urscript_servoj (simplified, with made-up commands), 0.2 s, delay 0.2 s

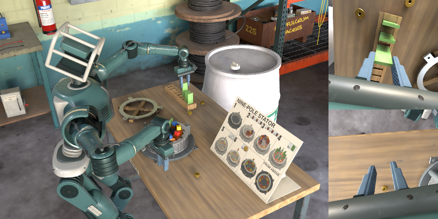R joints 126 71 -123 124 -81 85 21, 361 -301 134, 1 0 -100, -49 87 0, 30. L joints 108 45 -118 60 109 -83 -58, 573 400 134, 1 0 -100, -93 -36 -1, 33. Torso joints 382. Base. Camera 279 -1450 1130, 7 85 -53, 99 -12 -5
right: servoj([2.1930, 1.2383, -2.1481, 2.1716, -1.4073, 1.4754, 0.3592])
right: rq_move(186)
left: servoj([1.8821, 0.7870, -2.0579, 1.0429, 1.8940, -1.4487, -1.0142])
left: rq_move(179)
set_torso([0.382])
set_base([0.000, 0.000, 0.0000])

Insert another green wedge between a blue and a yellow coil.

right: servoj([2.1941, 1.2400, -2.1478, 2.1717, -1.4065, 1.4769, 0.3579])
left: servoj([2.0528, 0.7362, -2.0234, 1.0568, 1.9214, -1.6354, -0.9461])
left: rq_move(193)
set_base([0.000, 0.000, -0.0001])
